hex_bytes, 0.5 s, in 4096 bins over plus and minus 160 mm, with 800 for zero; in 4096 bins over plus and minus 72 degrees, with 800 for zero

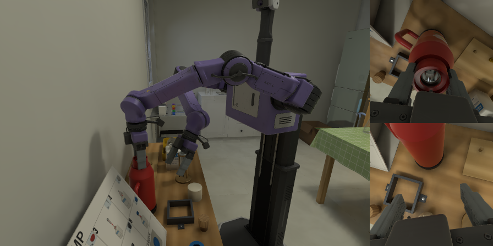R -45 414 704, -46 84 -27, -49 0 87, 94. L -165 351 636, 0 100 0, -40 0 92, 53. Base. Camera 564, 0 31 95, 100 1 0

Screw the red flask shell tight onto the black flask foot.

8008008008008008000018018088067FF801E728A6800800800
